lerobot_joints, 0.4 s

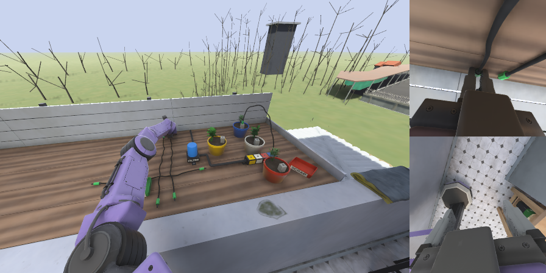R joints 159 -17 -58 79 72 -127 -4, 406 -424 374, 0 0 -100, 0 -100 0, 94. L joints 104 56 28 33 102 37 28, 581 805 18, 40 58 -71, -83 56 0, 12. Torso joints 732. Base. Head 41 33. Camera 116 58 549, 63 56 -54, 66 -75 0
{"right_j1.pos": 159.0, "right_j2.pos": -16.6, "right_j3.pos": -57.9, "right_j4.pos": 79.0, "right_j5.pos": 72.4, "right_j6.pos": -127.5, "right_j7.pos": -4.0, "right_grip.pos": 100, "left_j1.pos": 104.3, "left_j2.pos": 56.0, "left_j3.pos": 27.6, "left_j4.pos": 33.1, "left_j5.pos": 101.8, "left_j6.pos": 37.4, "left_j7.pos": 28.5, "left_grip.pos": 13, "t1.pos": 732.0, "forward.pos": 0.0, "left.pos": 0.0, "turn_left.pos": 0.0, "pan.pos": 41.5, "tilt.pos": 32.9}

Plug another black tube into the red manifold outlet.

{"right_j1.pos": 159.1, "right_j2.pos": -16.5, "right_j3.pos": -58.0, "right_j4.pos": 79.1, "right_j5.pos": 72.4, "right_j6.pos": -127.4, "right_j7.pos": -4.2, "right_grip.pos": 100, "left_j1.pos": 114.2, "left_j2.pos": 58.0, "left_j3.pos": 24.3, "left_j4.pos": 39.5, "left_j5.pos": 97.6, "left_j6.pos": 41.2, "left_j7.pos": 29.2, "left_grip.pos": 0, "t1.pos": 732.0, "forward.pos": 0.0, "left.pos": 0.0, "turn_left.pos": 0.0, "pan.pos": 41.3, "tilt.pos": 32.9}
